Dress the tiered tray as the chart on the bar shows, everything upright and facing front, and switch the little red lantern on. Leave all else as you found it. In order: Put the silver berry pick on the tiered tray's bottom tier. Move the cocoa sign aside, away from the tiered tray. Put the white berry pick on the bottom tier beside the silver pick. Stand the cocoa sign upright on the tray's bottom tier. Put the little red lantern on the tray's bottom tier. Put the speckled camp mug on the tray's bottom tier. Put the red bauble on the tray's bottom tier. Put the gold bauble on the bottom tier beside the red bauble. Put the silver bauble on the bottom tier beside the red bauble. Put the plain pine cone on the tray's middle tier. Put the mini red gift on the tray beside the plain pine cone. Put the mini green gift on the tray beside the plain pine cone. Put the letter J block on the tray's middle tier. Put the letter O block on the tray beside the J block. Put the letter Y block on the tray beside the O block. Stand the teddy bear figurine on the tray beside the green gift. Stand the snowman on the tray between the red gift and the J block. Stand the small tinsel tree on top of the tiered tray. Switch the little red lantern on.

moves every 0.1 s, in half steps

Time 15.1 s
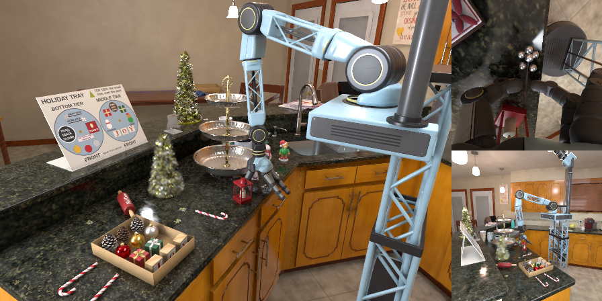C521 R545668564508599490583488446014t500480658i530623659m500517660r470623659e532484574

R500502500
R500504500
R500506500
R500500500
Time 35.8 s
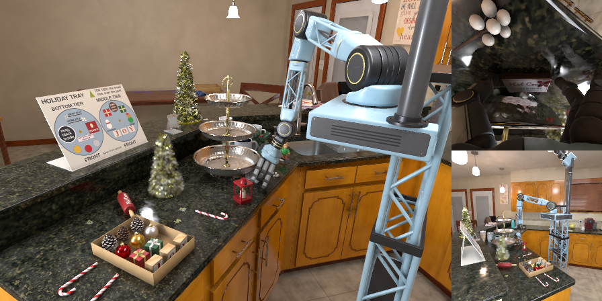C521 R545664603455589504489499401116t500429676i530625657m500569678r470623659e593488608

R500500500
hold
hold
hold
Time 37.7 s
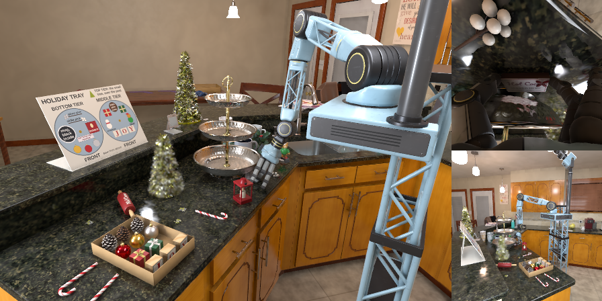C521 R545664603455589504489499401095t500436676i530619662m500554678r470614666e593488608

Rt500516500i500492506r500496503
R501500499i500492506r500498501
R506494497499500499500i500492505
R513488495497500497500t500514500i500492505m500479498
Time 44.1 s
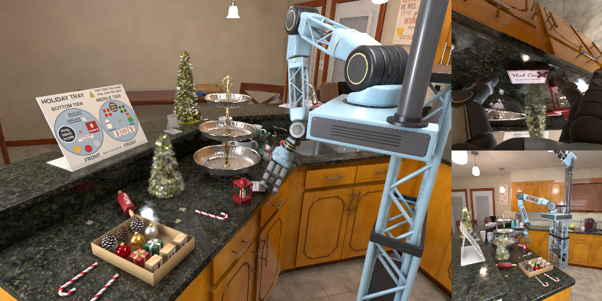C521 R553656575453588503489498401115t500430676i530624657m500568678r470619662e582484604

Rr500505496
Rt500498501m500502501
Rt500491502m500509502
Rt500484501m500516501
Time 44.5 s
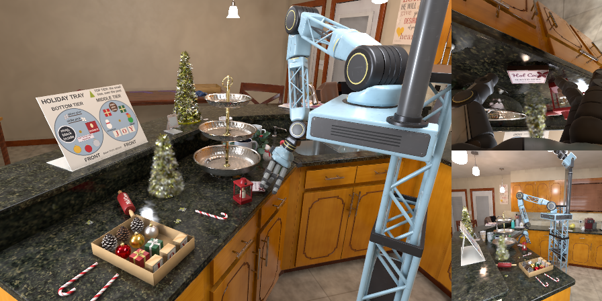C521 R553656575453588503489498401121t500427676i530624657m500572679r470622659e583484604

Rt500481500m500518500r500503497
Rt500487499m500513499
Rt500493499
Rt500497499r500504497
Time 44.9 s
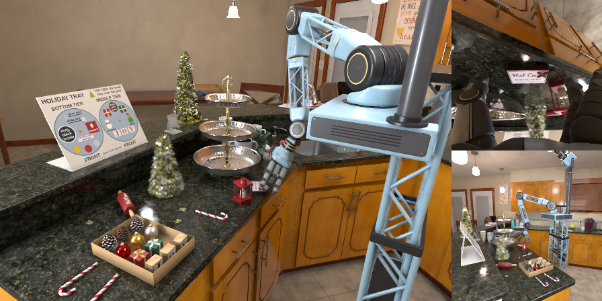C521 R553656575453588503489498401152t500410677i530624657m500590678r470622659e583484604

hold
Rt500501500m500499500r500502498
R501494501m500497501
R506488503t500505502i500498501m500492503r500496503
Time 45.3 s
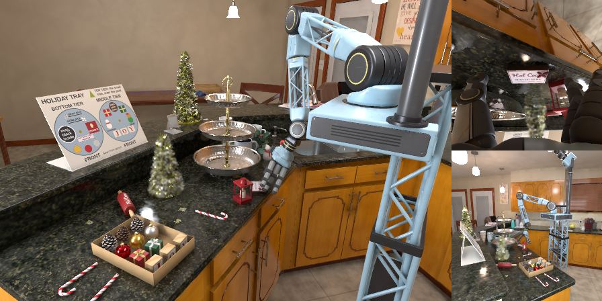C521 R553655575453588503489498401152t500409676i530624657m500589678r470625657e583483604

R509484505501502499500t500502500i500500499m500498500r500499500
R510482507t500504500i500501499m500497499r500501499
R509482508500502497500t500503499
R510484510499504499500t500503499m500498499
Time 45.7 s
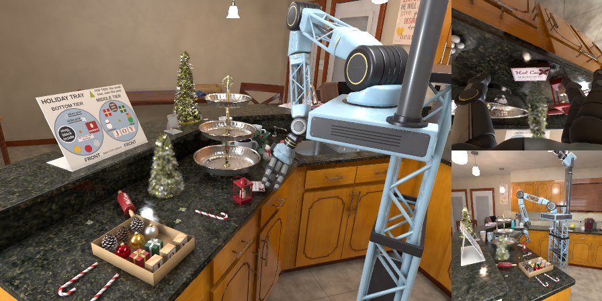C521 R555652576453588504488498401148t500413677i530625657m500585679r470624657e584479603

R510484510500504500500t500503499m500496499
R509484511501504499500t500503500m500496500e517482497
R507486510t500504500m500496500e514480497
R507488510500502497500m500496500e510482496
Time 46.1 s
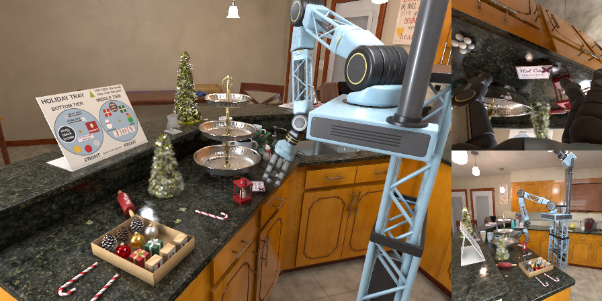C521 R557649579454589505486499401139t500417676i530625657m500580678r470625656e587475602

R509488511499504499500t500503500m500495500e510484496
R509488514499504499500t500503500m500495500e508482494
R509488514500504497500t500503500m500495500e508482494
R509488514500504497500t500504500m500496500e508482494
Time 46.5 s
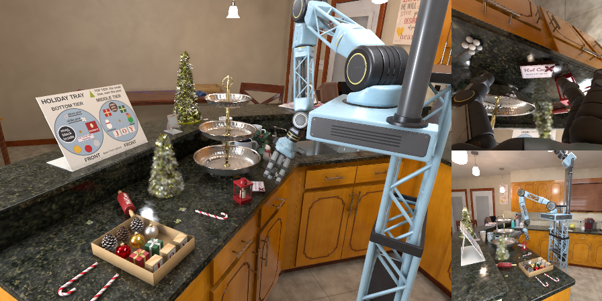C521 R559646581456590506483498401129t500421676i530625657m500574678r470625656e589471601

R509490514500504497500m500495500e507484496
R509492514500504497500t500504500m500496500e507486496
R507492515500504497500t500504500m500495500
R507492515498504496500t500504499m500496500
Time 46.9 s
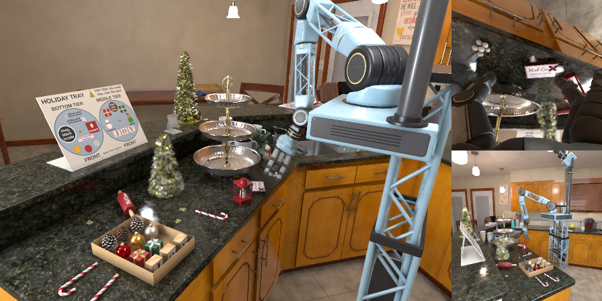C521 R560645584458590507480498402120t500425676i530625657m500569678r470625656e591468600

R509494517498504496500t500506499m500495500
R509496517500504497500t500504499m500496500
R509496517500504497500t500505500m500495500
R508496518498504496500m500496500
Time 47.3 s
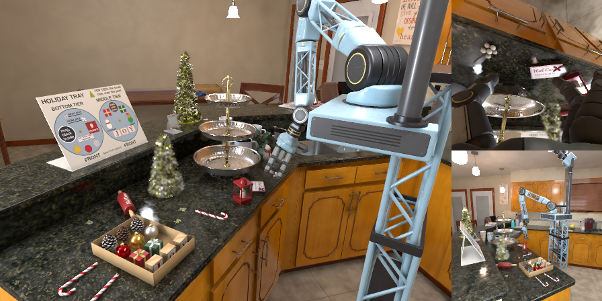C521 R562644588460591508477498403109t500431676i530625657m500564678r470625656e592466599

R506496517498504496500t500506500m500495500
R507498515498504496500t500504500m500495500
R506500517498504496500t500506500m500495500
R506502517498506496500t500504500m500496500
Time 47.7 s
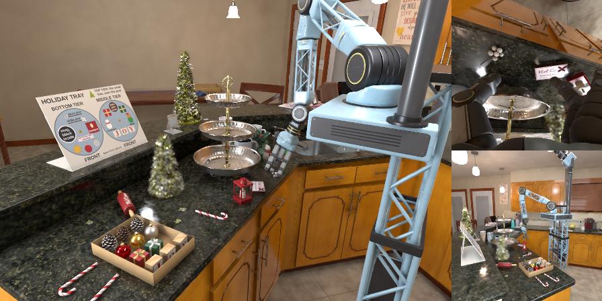C521 R564643591463593508474498403099t500436676i530625657m500558678r470625656e593464599

R505502518498506496500t500506500m500496500
R506502517498504496500t500504500m500496500
R506502517498504496500t500506500m500495500
R506502517498504496500t500504500m500495500
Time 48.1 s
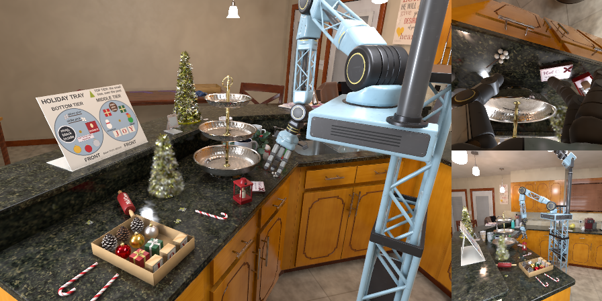C521 R565644595466594508471497404089t500441676i530625657m500553678r470625656e594464599

R505502518498504496500t500506500m500495500
R503504517498504496500t500508500m500495500
R505508515498504496500t500505500m500495498
R503508517498504496500t500505500m500495497
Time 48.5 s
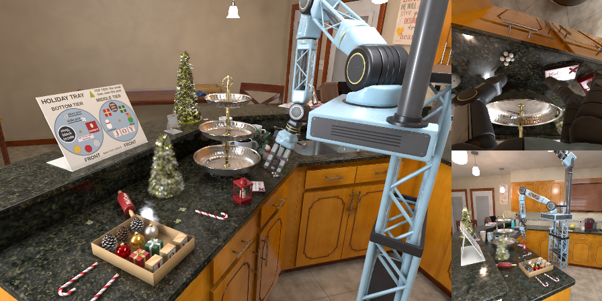C521 R566645598469595508468497405078t500447676i530625657m500548678r470625656e595464599

R503508517498504496500t500505498m500496495
R503508517498504496500t500505497m500497494
R505508515498504496500t500505495m500496493
R503510514498504496500t500505493m500496494
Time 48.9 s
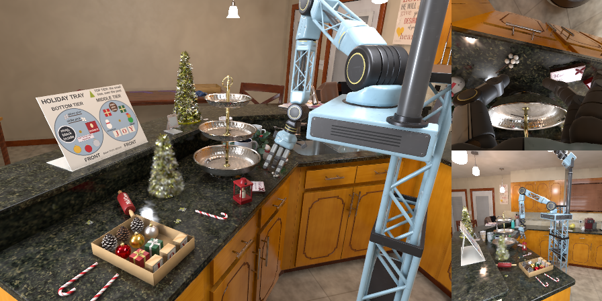C521 R567647602472596507465497406064t500453673i530625657m500541670r470625656e595465599

R502512516497504497500t500505493m500496494
R500512514496504496500t500504492m500497494
R502510516t500504494m500497494
R500510514498502496500t500502495m500497495
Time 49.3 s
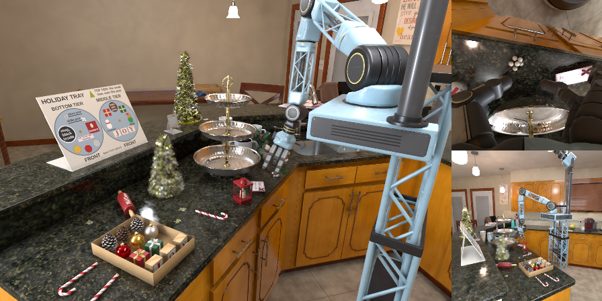C521 R567649605474596506463495407052t500460664i530625657m500536663r470625656e596467601

R499512513498504496500t500502496m500496498
R499514513498504496500t500502495m500496499
R499516513497504497500t500502497m500496500
R500516514496502496500t500503499m500497500
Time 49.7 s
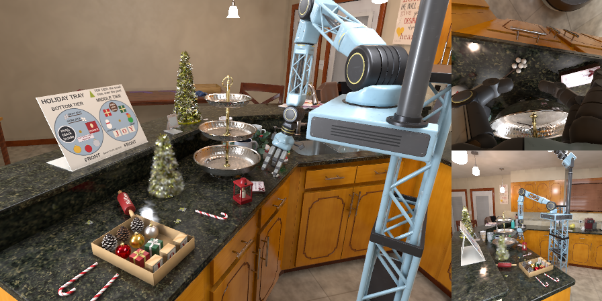C521 R567652608477597505460495408045t500463657i530625657m500532660r470625656e596470602

R499520518497504494500t500503501
R498528520497506494500t500503501
R496524516497504494500t500503500
Rt500503500
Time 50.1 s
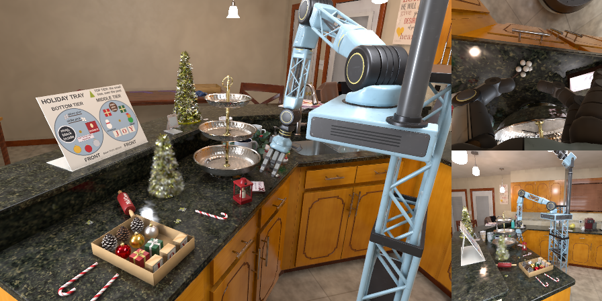C521 R567657611481598503458494410040t500466658i530625657m500530660r470625656e596475604

R500500503500500500500
R500498497
hold
hold
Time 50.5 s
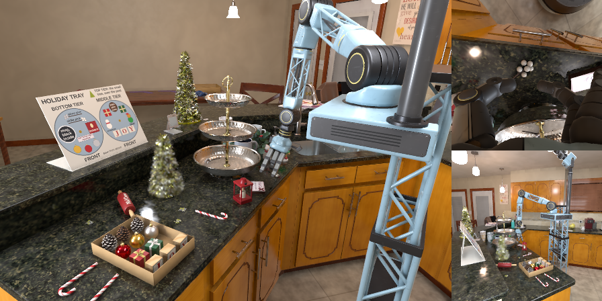C521 R567657611481598503458494410038t500468658i530625657m500530660r470625656e596475604

R496518510497504497500
R492534520496506496500
R489536526497508494500
R489526523498508496500
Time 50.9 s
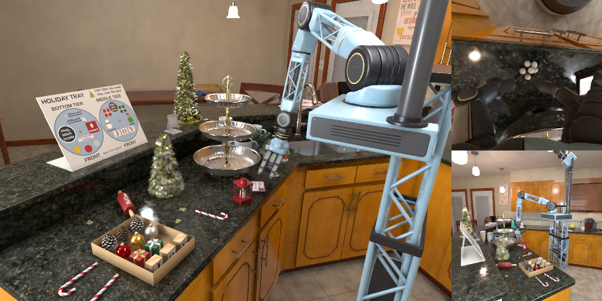C521 R566662615483599501454493411038t500468658i530625657m500530660r470625656e595480606

R492516517498508496500
R498510514500506497500
R500508514500506497500
R500508511500506497500
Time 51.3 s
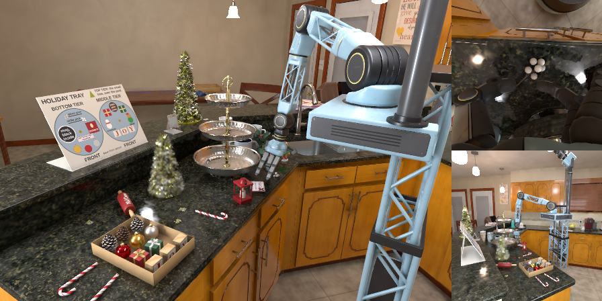C521 R565665618485599501450493414038t500468658i530625657m500530660r470625656e594483606

R502508510498506496500
R504508507498508496500
R503504506500506497500
hold
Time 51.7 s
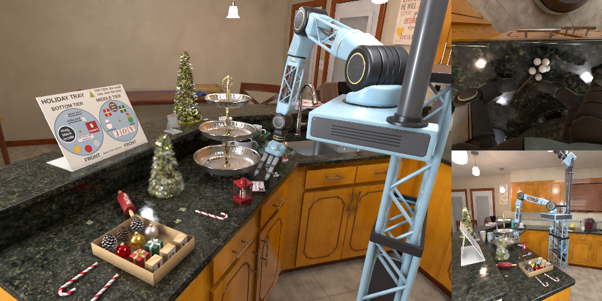C521 R565667620488599501446494416038t500468658i530625657m500530660r470625656e592484607

hold
hold
hold
R500502500
R500504500
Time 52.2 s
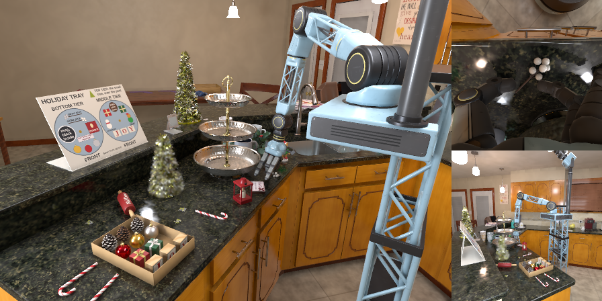C521 R565666620488599501445494416038t500468658i530625657m500530660r470625656e592484607

R500506500
R500506500
hold
R499504499
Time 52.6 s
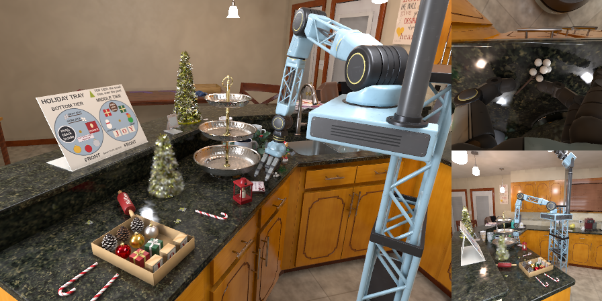C521 R565668620488599501445494416038t500468658i530625657m500530660r470625656e592485607

R500506500
R500506500
R500500500
Rt500499500
hold
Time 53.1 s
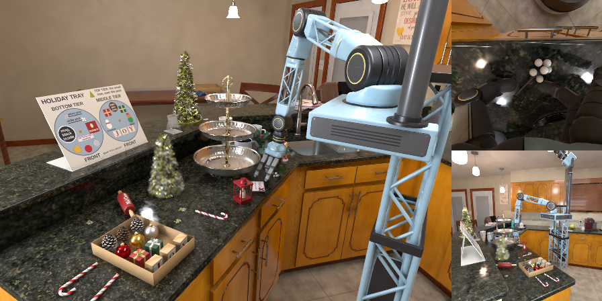C521 R565668620488599501445494416038t500468658i530625657m500530660r470625656e591486607

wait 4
Rt500504500m500496500
Rt500505500m500495500
Rm500495500
Rt500504500m500495500
